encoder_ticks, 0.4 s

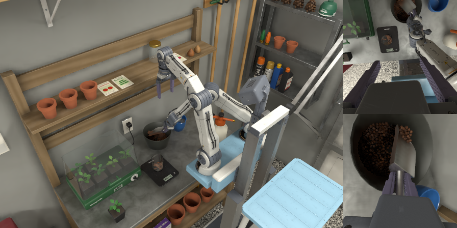R joints -39 47 97 -59 26 33, 763 92 137, 51 -7 -86, 73 -50 47, 17. L joints 0 10 61 0 109 0, 635 185 567, 0 0 -100, 0 -100 0, 80. Torso joints 842. Camera -365 992 1521, 58 -49 -65, -65 -76 0
1601,2582,3152,1373,2344,2421,17,2048,2162,2737,2048,3293,2048,80,842

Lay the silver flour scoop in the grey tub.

1593,2640,3145,1241,2331,2543,0,2048,2162,2737,2048,3293,2048,80,842
